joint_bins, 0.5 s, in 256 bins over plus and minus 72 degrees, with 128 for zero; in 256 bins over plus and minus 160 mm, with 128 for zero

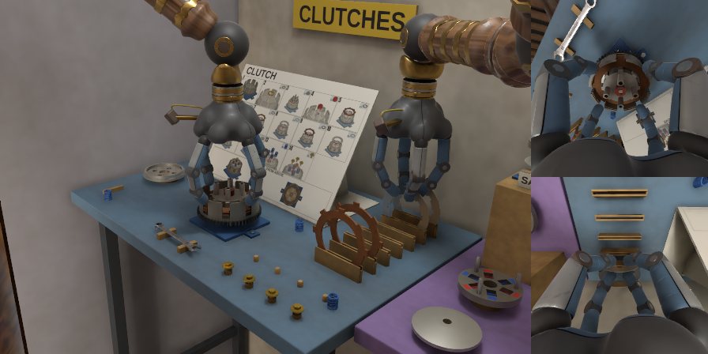R joints 21 57 -76 64 54 -87 10, 794 -110 923, 0 -1 -100, 88 48 0, 25, tips 0 -22 179, 23 0 179, 0 22 179, -23 0 179. L joints 36 87 -128 95 82 -52 -44, 653 210 901, 0 0 -100, 28 96 0, 110, tips 0 66 179, 64 0 179, 0 -64 179, -65 0 179. Torso joints 516. Base. Camera -146 -354 1307, 80 48 -36, 52 -86 1

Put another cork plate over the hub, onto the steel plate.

128 128 128 128 128 128 128 22 128 132 128 124 128 128 128 124 128 132 128 129 128 128 128 128 128 128 128 117 128 120 127 121 128 128 129 136 127 137 128 127 128 128 128 128
